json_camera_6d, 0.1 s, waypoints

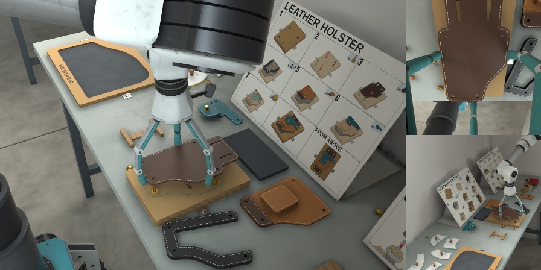R -56 69 923, 0 76 65, -1 65 -76, 137, tips 0 -75 199, 67 38 200, -63 38 200. Base. Camera 704, 0 -76 -64
{"arm": {"position": [-0.056, 0.069, 0.923], "rotation": [1.000, 0.002, -0.007, -0.007, 0.650, -0.760], "gripper": 0.137, "thumb": [0.000, -0.075, 0.199], "index": [0.067, 0.038, 0.200], "middle": [-0.063, 0.038, 0.200]}, "base": [0.000, 0.000, 0.000]}

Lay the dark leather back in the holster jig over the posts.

{"arm": {"position": [-0.057, 0.078, 0.932], "rotation": [1.000, -0.003, -0.001, 0.001, 0.643, -0.766], "gripper": 0.123, "thumb": [0.000, -0.064, 0.200], "index": [0.052, 0.029, 0.202], "middle": [-0.055, 0.032, 0.201]}, "base": [0.000, 0.000, 0.000]}
